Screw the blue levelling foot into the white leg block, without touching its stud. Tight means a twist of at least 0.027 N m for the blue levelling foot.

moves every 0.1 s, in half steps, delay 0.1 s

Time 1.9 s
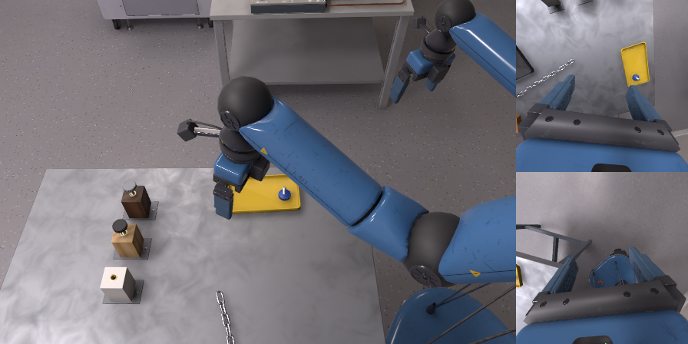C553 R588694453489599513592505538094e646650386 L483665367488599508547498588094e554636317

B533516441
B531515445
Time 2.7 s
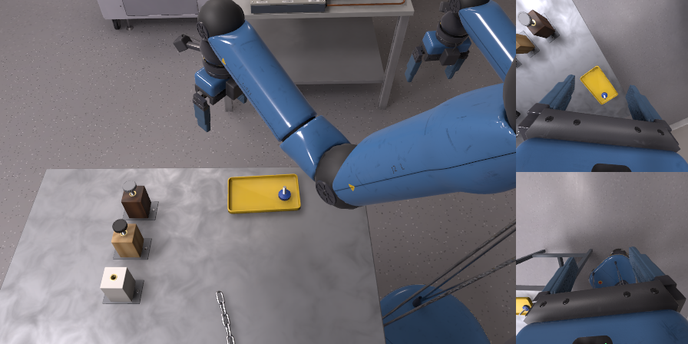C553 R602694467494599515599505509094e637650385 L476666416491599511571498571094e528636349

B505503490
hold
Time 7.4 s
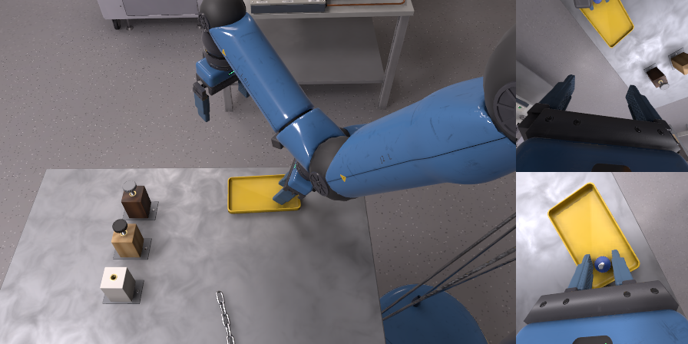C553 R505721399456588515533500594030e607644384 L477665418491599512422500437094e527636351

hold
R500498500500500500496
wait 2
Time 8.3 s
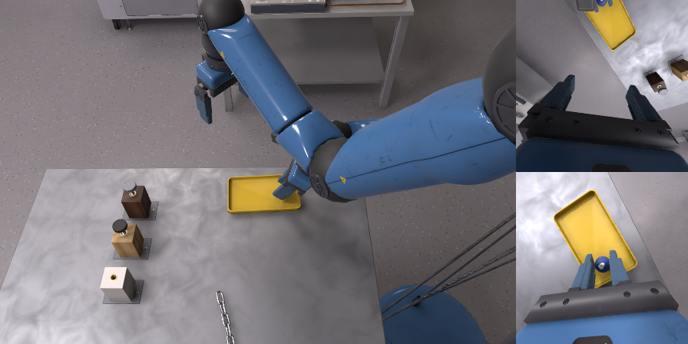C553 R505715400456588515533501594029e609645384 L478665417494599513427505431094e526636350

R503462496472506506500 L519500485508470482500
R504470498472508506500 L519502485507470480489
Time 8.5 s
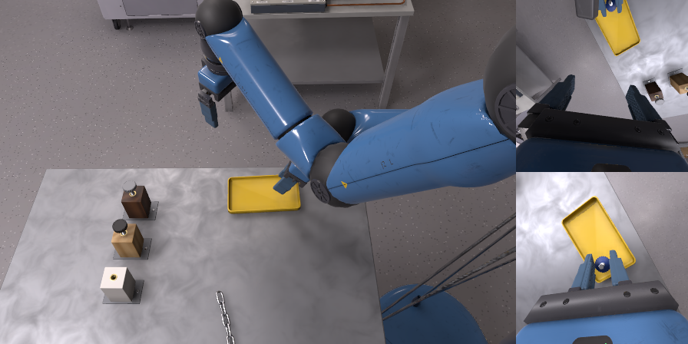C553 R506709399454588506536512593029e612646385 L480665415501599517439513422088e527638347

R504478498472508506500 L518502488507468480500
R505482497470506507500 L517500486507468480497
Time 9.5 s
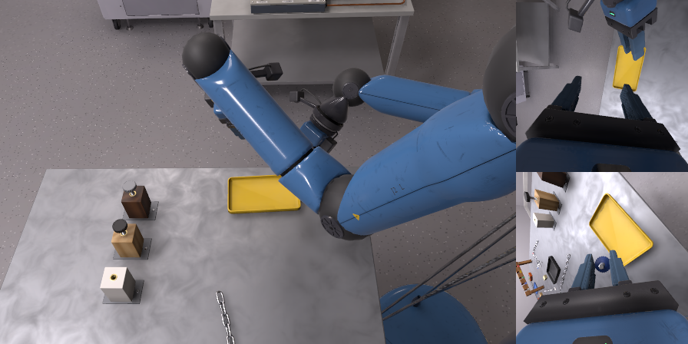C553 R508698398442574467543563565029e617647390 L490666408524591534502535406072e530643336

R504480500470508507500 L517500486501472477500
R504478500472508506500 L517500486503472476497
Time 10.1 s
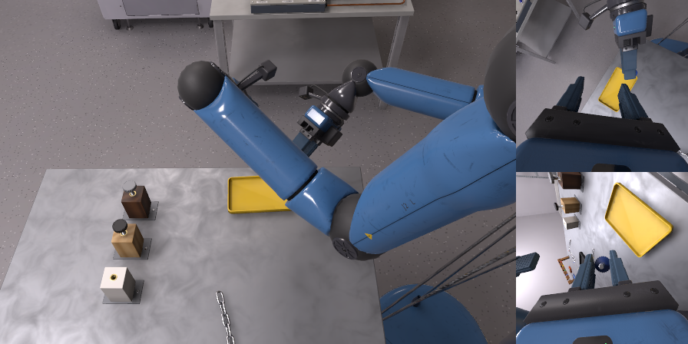C553 R509690397433555450542583535029e619647391 L496666404536582545541529414063e533645330

R504478500472508506500 L516498487499474473500
R504478500470508507500 L516498487499474473495
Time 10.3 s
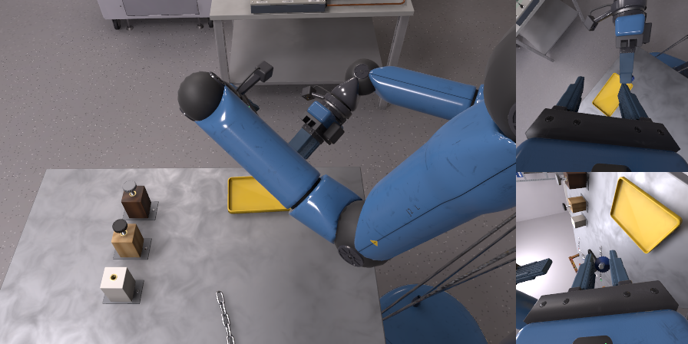C553 R510688398431548446541588525029e620648391 L497665402539578549553524419063e535646327

R503478501470508507500 L517500486499476473500
R504476503472508506500 L516498487498476471497
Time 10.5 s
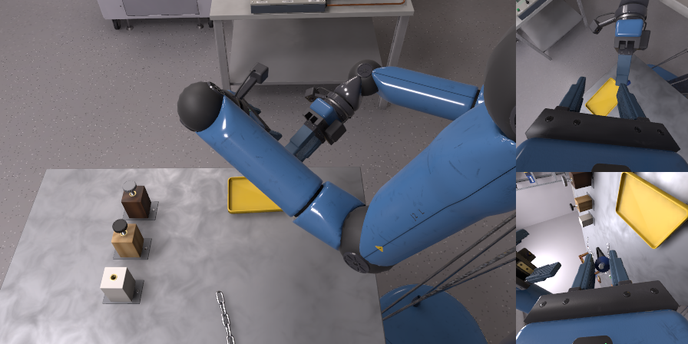C553 R510686398428539443539591513029e621648392 L499665401542574553563518425058e537647325

R505476502472508506500 L516498487498476471500
R505476502470508507500 L516498487498476471497
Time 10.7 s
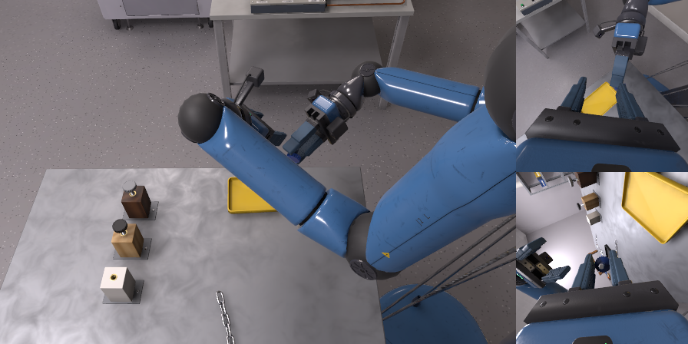C553 R510684398426534442538592505029e621648392 L500665400544571555569512429055e538647324

R504476503470506507500 L516498487498476471500
R504476503472506506500 L516498487498478471497
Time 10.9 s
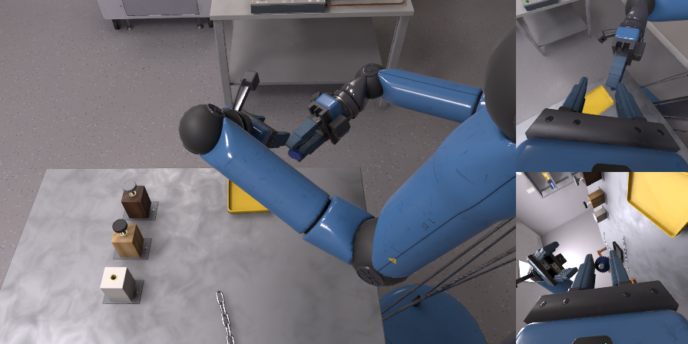C553 R511680398423523441535593490029e622648392 L503665398547565560578501438052e541648321

R504478503472508506500 L516498487499478469500
R505478504470508507500 L516498487499478469497
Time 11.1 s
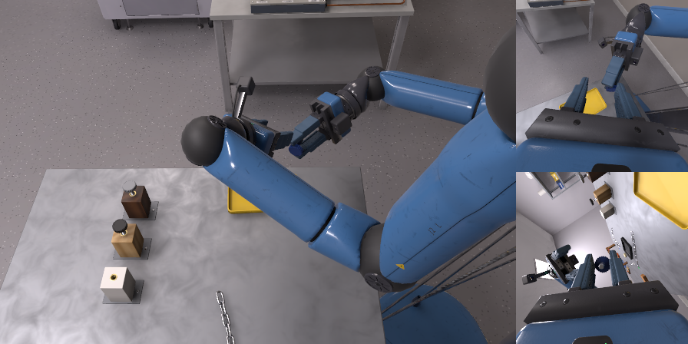C553 R511678398421514441532592479029e623648391 L504665397549560564583492445049e543649319

R505476504470508507500 L516498487496480468500
R505476504472508506500 L516496487496480468500
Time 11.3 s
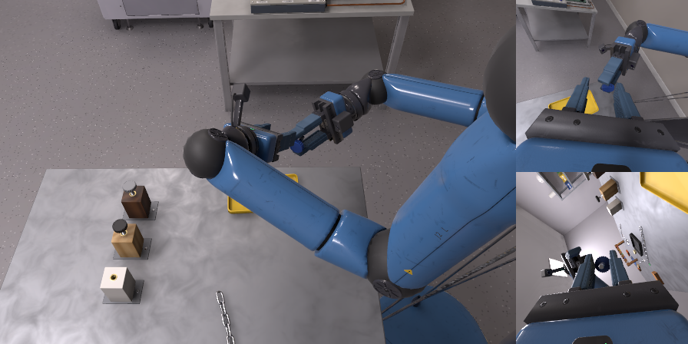C553 R512675399419505442529590467029e624648391 L506665395550554567586481452046e545649317

R505478504472508506500 L515498485499480469500
R505478504472506506500 L514498488499482469496
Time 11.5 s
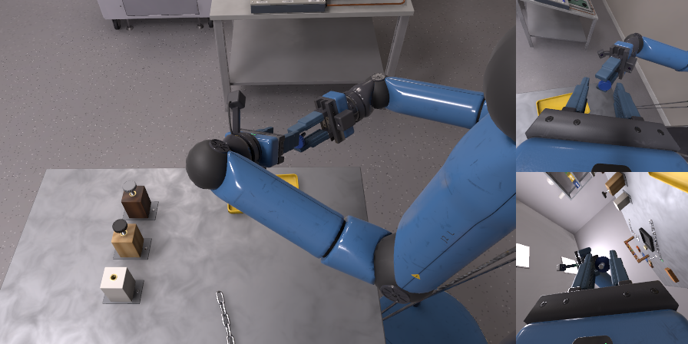C553 R512673399417499444527588460029e624648391 L507664394551550570586472457046e547649317

R504482503476506506500 L512498489497486474500
R504486503482504505500 L508498493498490483500
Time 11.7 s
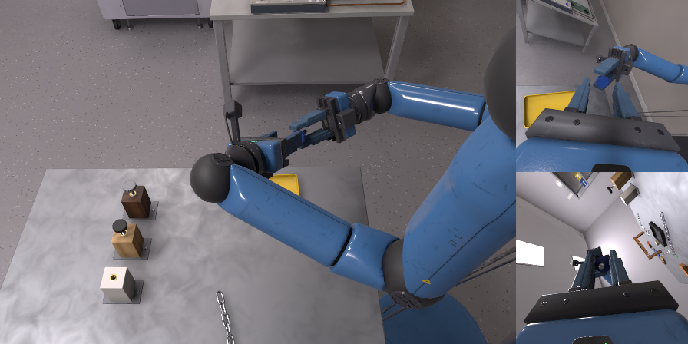C553 R513671400416490447523582448029e625649390 L509664392552543574584460465042e550650314

L505500497500496491500
R501498502497500499500 L502500499
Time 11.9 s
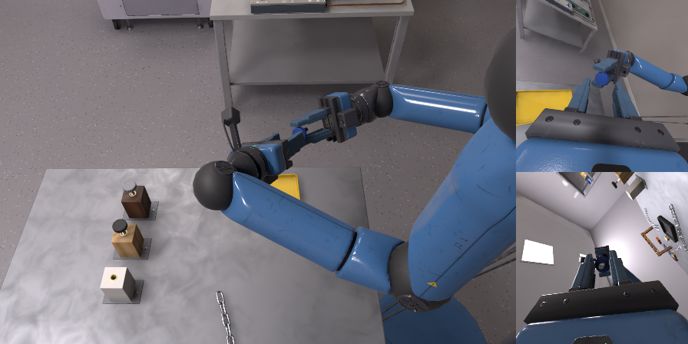C553 R513670400415486449521580443029e625649390 L510664392552541575583456467042e551650314

R500500500
L500498500500500500500
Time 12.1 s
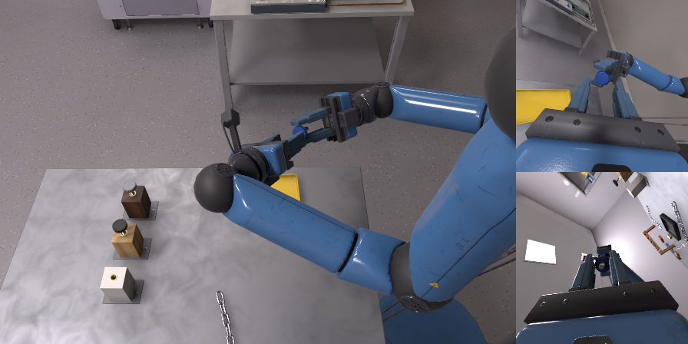C553 R513669400415486449521579442029e625649390 L510664392552541575583454467042e551650314

hold
L499500498
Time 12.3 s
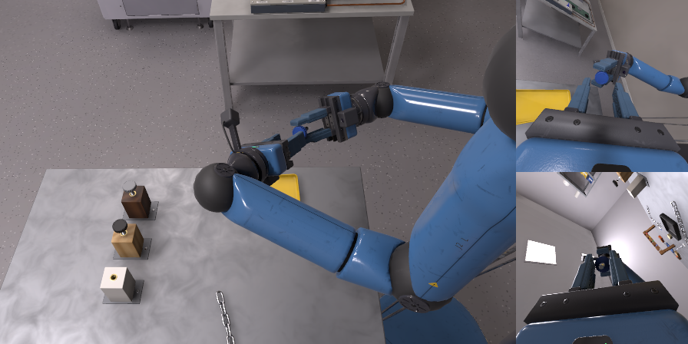C553 R513669400415486449521579442029e625649390 L510664392552541575583454467042e551650314

hold
hold
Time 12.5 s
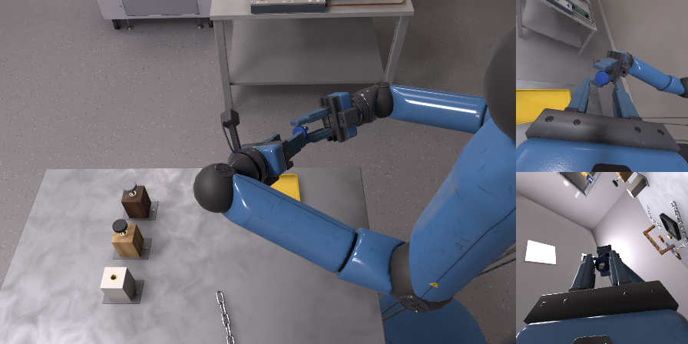C553 R513669400415486449521579442029e625649390 L510664392552541575583454467042e551650314

L509506513
L518512524
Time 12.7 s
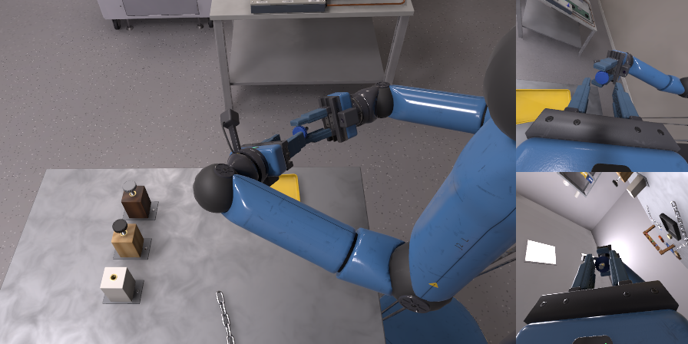C553 R513669400415486449521579442029e625649390 L510665393552541575583454467042e551650314

L521516530
L521516530
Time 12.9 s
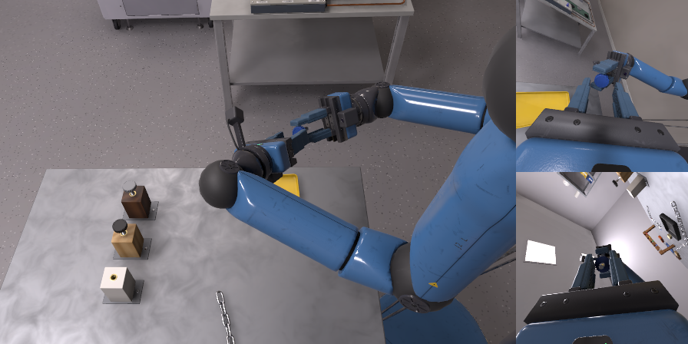C553 R513669400415486449521579442029e625649390 L513666396552541575583454467042e552650314

L517512523
L511508512
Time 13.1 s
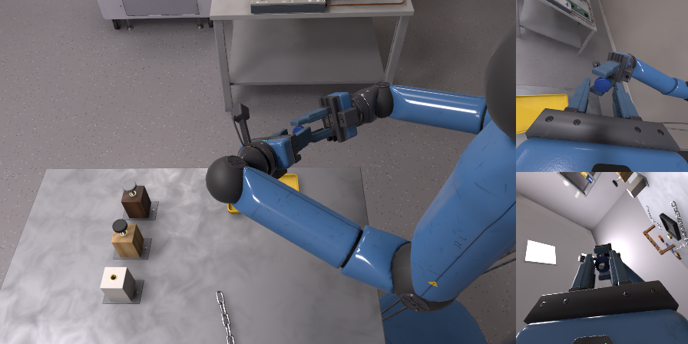C553 R513669400415486449521579442029e625649390 L514668398552541575583454467042e552650314

L506504506
hold
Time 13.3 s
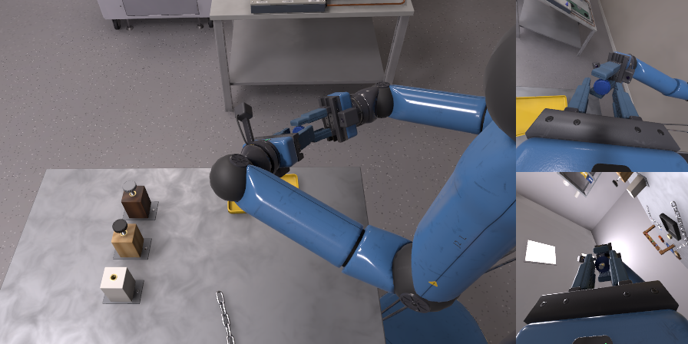C553 R513669400415486449521579442029e625649390 L515669400552541575583454467042e553650314

hold
L499498498500500500482
hold
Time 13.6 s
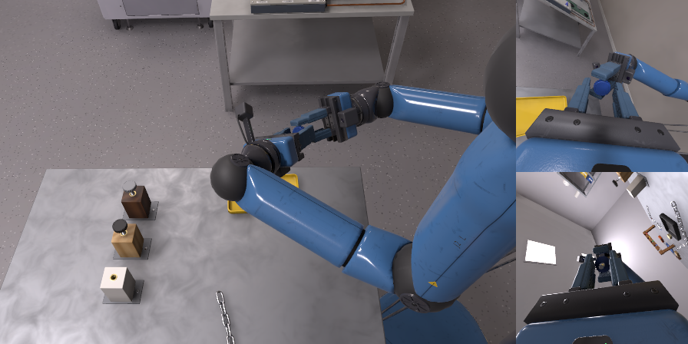C553 R513669400415486449521579442029e625649390 L515668400552541575583454467042e553650314

hold
hold
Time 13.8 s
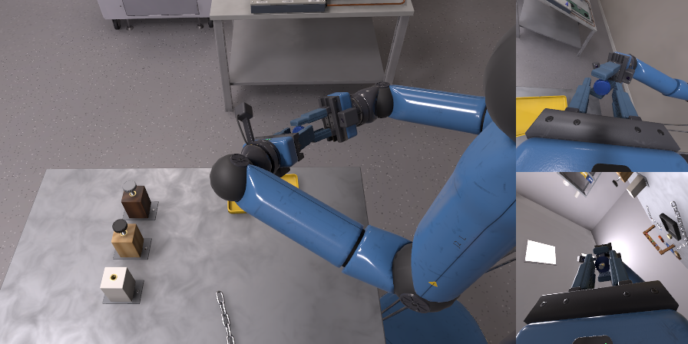C553 R513669400415486449521579442029e625649390 L515668400552541575583454467029e553650314

hold
hold
L501500502500500500494
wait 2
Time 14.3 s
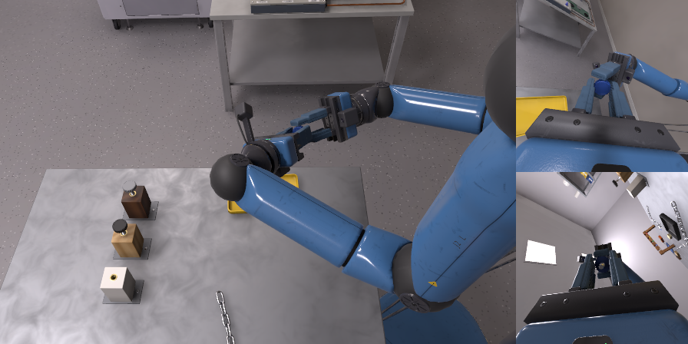C553 R513669400415486449521579442029e625649390 L515668400552541575583454467029e553650314

hold
R499498498500500500517
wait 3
R500500500
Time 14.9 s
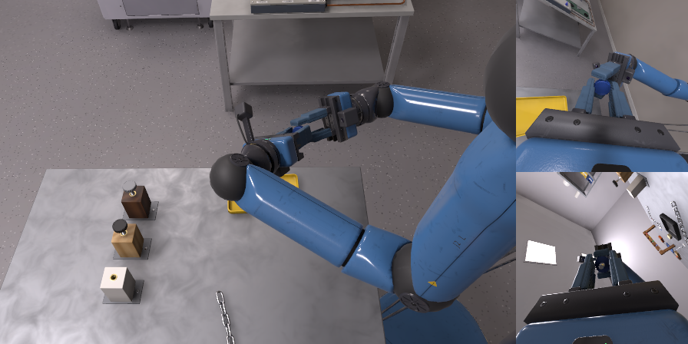C553 R513669400415486449521579442029e625649390 L515668400552541575583454467029e553650314

L502500499
hold
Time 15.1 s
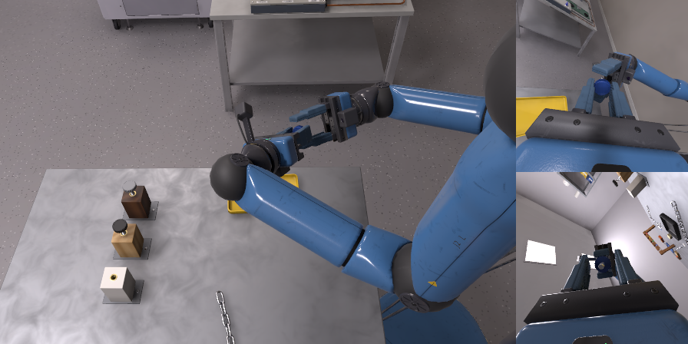C553 R513669400415486449521579442046e625649390 L515668400552541575583454467029e553650314

hold
R511506512 L487496489498498501500
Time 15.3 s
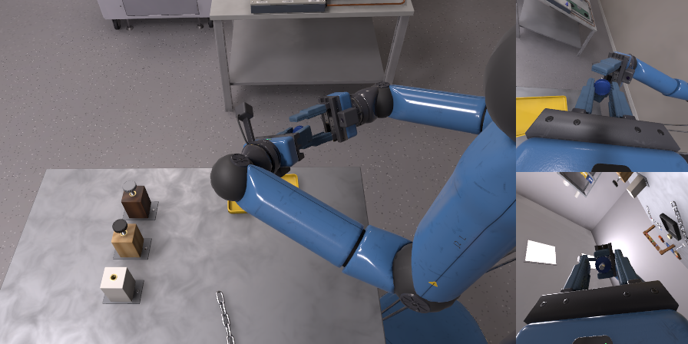C553 R513669400415486449521579442046e625649390 L515668400552541575583454467029e553650314

R526520536502500499500 L464492467494498501500
R536530544506502490500 L439496451485496506500
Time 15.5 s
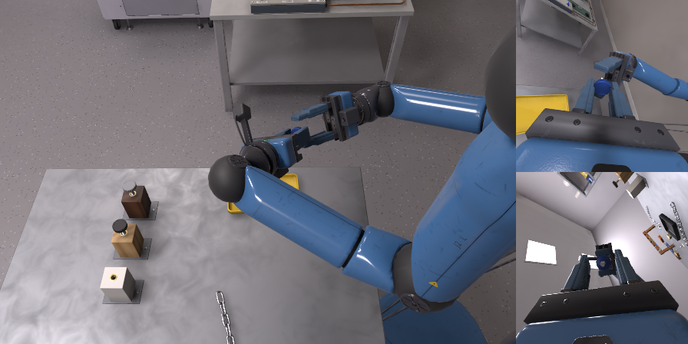C553 R516672404415486449522579443046e625649391 L512668396551542575583454469029e552650314

R535530540513502477500 L416508446474492512500
R531528528518502470500 L403518444468488513500
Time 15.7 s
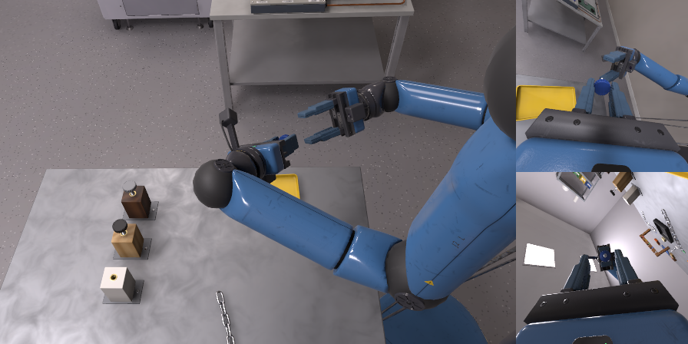C553 R520675409414495449528580446046e628649390 L503668390547551572586455475029e548649316

R527524520520504466500 L398522442466488514500
R524522514520504466500 L398522442465488515500
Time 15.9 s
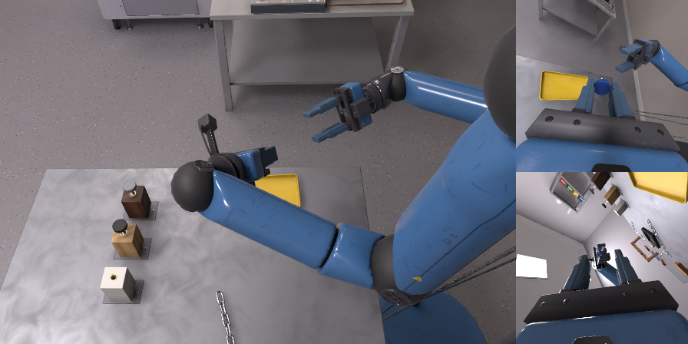C553 R522677411414506450535580450046e629649390 L495670386543559569588456483029e545649316

R523520513518504467500 L397522440465488515500
R523520513518502467500 L397522440465488515500
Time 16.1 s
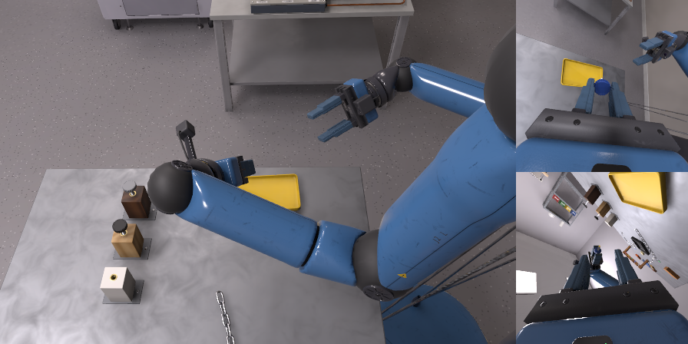C553 R526680412415525453546577457046e633650387 L481673378535571561591460494029e535647318

R523520513519502469500 L398522439463488516500
R524520514518504467500 L398520439463488516500
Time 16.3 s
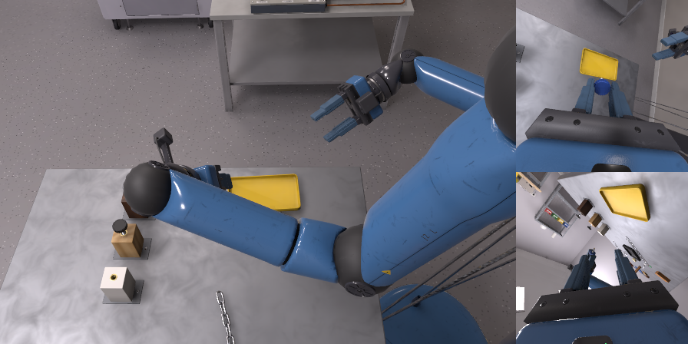C553 R528682414419538456555574462046e634650385 L470676371529581552594465503029e528645320

R526520513518504467500 L397520440465486515500
R526518513518502467500 L397518440466486516500
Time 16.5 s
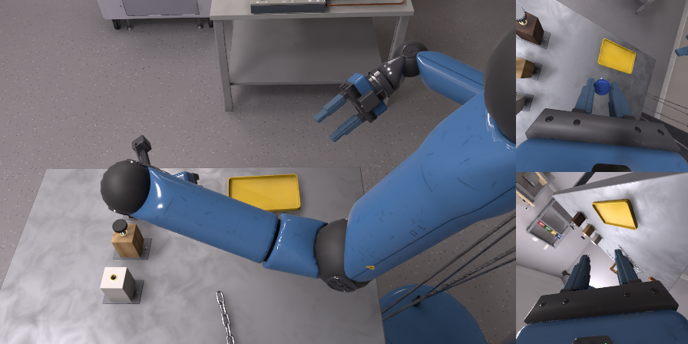C553 R531685416424551461564569466046e635650385 L459678364522588542595470512029e522643320

R526518513518502467500 L397518437466488516500
R526516513518504467500 L397518437465488515500
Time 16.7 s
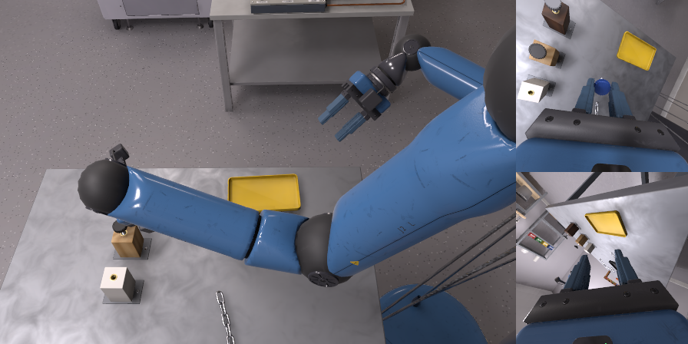C553 R534687417430563465572563470046e635650385 L448680358515594532595478520029e515640321

R526516513518504467500 L397516437463488516500
R527518515518502467500 L398518439464488517500
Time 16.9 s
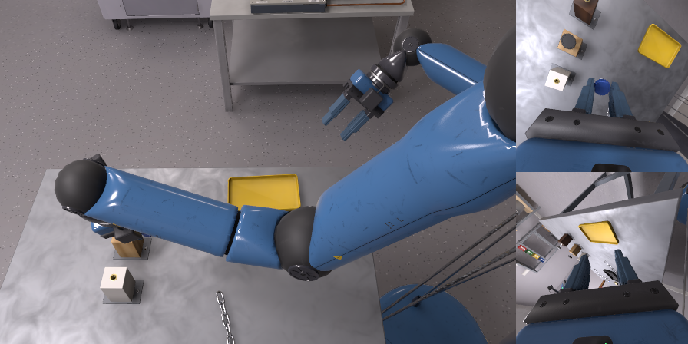C553 R537689419438573471579556473046e634650385 L437682351510598520595485527029e508636322

R527518517519502469500 L401522440466488516500
R526514513519502472500 L421526452473490513500
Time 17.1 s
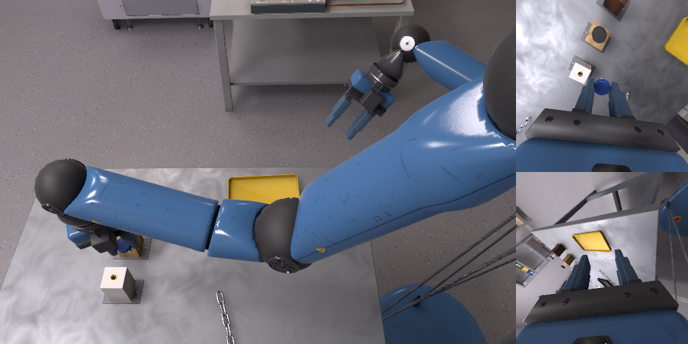C553 R540691421447582478585548476046e634650385 L426685344504600507595494532029e502631323

R521510509513502477500 L455532472484494509500
R512506505507502485500 L483528489
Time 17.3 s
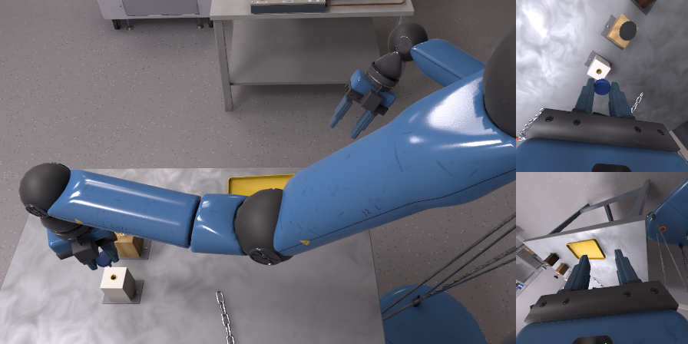C553 R542692422455588482588541478046e633650385 L420688341501600501594499535029e498629324

R506502503 L496514497
hold
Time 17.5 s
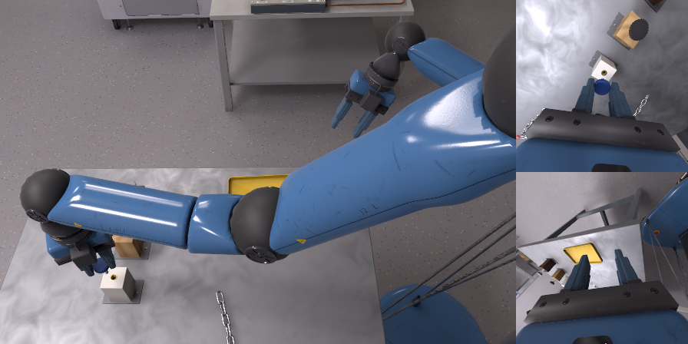C553 R543692422458589484590539478046e632650386 L420690341500600500594500535029e498628324

hold
hold
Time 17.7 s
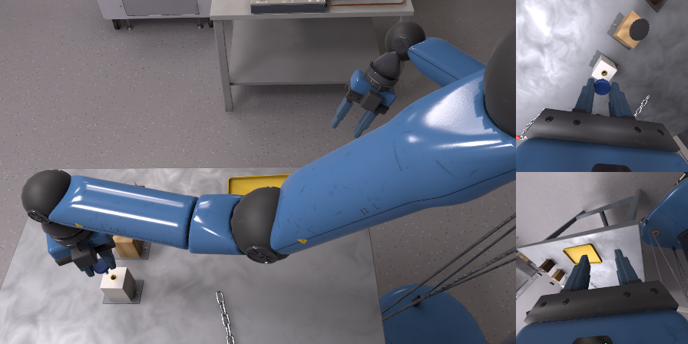C553 R543692422458589484590539478046e632650386 L420690341500600500594500535029e498628324

hold
L502516504
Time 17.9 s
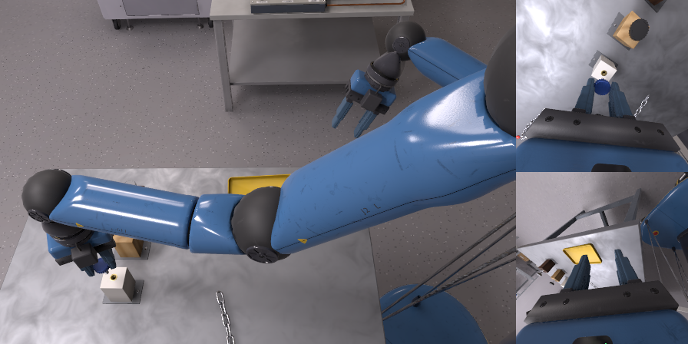C553 R543692422458589484590539478046e632650386 L420690341500600500594500535029e498628324

L504530507
L504532507
